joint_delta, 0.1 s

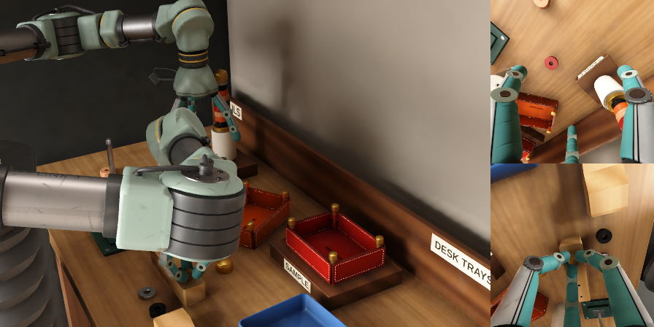R joints 80 17 -95 107 -134 103 88, 423 -19 54, 0 0 -100, -87 49 0, 8, tips 0 -12 146, 11 7 146, -10 6 146. L joints 78 52 -73 88 -139 120 81, 533 357 134, 0 0 -100, 4 100 0, 142, tips 0 82 147, 71 -41 147, -71 -41 147. Torso joints 361. Base. Camera 275 -928 686, 24 87 -43, 96 -29 -4

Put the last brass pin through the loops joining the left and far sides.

R505500503502504504499492t500511495i486491492m513492492 Lt500500500i500500500m500500500 B500500500
